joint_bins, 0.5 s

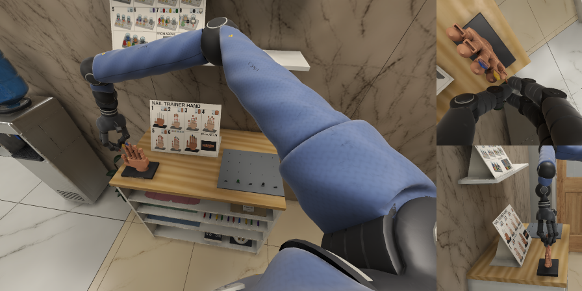R joints 101 9 -108 78 -64 15 56, 874 141 183, 4 21 -98, -28 94 19, 0, tips 0 -7 176, 15 6 178, -15 6 177. Torso joints 745. Head -26 43. Camera 133 -39 745, 65 -31 -69, -43 -90 0

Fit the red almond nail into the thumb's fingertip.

124 129 125 127 134 130 130 1 128 128 128 128 128 128 128 128 128 128 128 128
